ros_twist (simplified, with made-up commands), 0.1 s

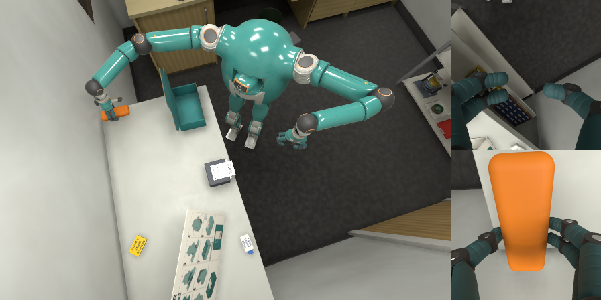R 505 -643 74, 8 -11 -99, 76 65 -1, 52, tips 0 -36 145, 12 33 146, -12 33 146. L 354 300 167, 4 0 -100, 0 100 0, 40, tips 0 29 129, 12 -28 131, -12 -28 131. Base. Camera 762 153 1145, -26 -12 -96, -38 92 -1

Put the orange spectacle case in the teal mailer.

right_twist: {linear: {x: -0.006, y: 0.014, z: 0.168}, angular: {x: 0.00, y: 0.00, z: 0.00}}
right_gripper: {position: 0.038}
right_thumb: {thumb_x: 0.000, thumb_y: 0.000, thumb_z: 0.000}
right_index: {index_x: 0.000, index_y: 0.000, index_z: 0.000}
right_middle: {middle_x: 0.000, middle_y: 0.000, middle_z: 0.000}
left_twist: {linear: {x: 0.000, y: 0.000, z: 0.000}, angular: {x: 0.00, y: 0.00, z: 0.00}}
left_gripper: {position: 0.040}
left_thumb: {thumb_x: 0.000, thumb_y: 0.000, thumb_z: 0.000}
left_index: {index_x: 0.000, index_y: 0.000, index_z: 0.000}
left_middle: {middle_x: 0.000, middle_y: 0.000, middle_z: 0.000}
cmd_vel: {linear: {x: 0.000, y: 0.000}, angular: {z: 0.00}}
